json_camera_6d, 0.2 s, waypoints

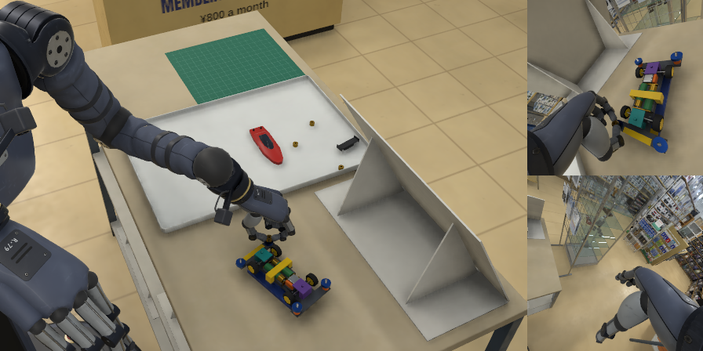R -191 149 623, 0 71 70, 90 30 -30, 96, tips 15 -12 123, 21 106 124, 4 106 125, -13 107 122, -28 104 102. L 13 131 1262, 0 71 70, -100 2 -2, 2, tips 18 -34 107, 19 -56 107, 7 -45 63, -10 -43 57, -22 -42 51. Base. Camera 1010, 0 -71 -70
{"right": {"position": [-0.191, 0.149, 0.623], "rotation": [0.426, -0.633, 0.647, 0.905, 0.299, -0.303], "gripper": 0.096, "thumb": [0.015, -0.012, 0.123], "index": [0.021, 0.106, 0.124], "middle": [0.004, 0.106, 0.125], "ring": [-0.013, 0.107, 0.122], "little": [-0.028, 0.104, 0.102]}, "left": {"position": [0.013, 0.131, 1.262], "rotation": [0.031, 0.700, -0.714, -1.000, 0.023, -0.022], "gripper": 0.002, "thumb": [0.018, -0.034, 0.107], "index": [0.019, -0.056, 0.107], "middle": [0.007, -0.045, 0.063], "ring": [-0.010, -0.043, 0.057], "little": [-0.022, -0.042, 0.051]}, "base": [0.000, 0.000, 0.000]}

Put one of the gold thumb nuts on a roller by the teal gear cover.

{"right": {"position": [-0.190, 0.149, 0.623], "rotation": [0.425, -0.633, 0.647, 0.905, 0.299, -0.303], "gripper": 0.096, "thumb": [0.015, -0.012, 0.123], "index": [0.021, 0.106, 0.124], "middle": [0.004, 0.106, 0.125], "ring": [-0.013, 0.107, 0.122], "little": [-0.028, 0.104, 0.102]}, "left": {"position": [0.013, 0.132, 1.262], "rotation": [0.034, 0.700, -0.714, -0.999, 0.023, -0.025], "gripper": 0.006, "thumb": [0.019, -0.032, 0.107], "index": [0.019, -0.061, 0.107], "middle": [0.007, -0.045, 0.065], "ring": [-0.010, -0.042, 0.058], "little": [-0.022, -0.041, 0.053]}, "base": [0.000, 0.000, 0.000]}
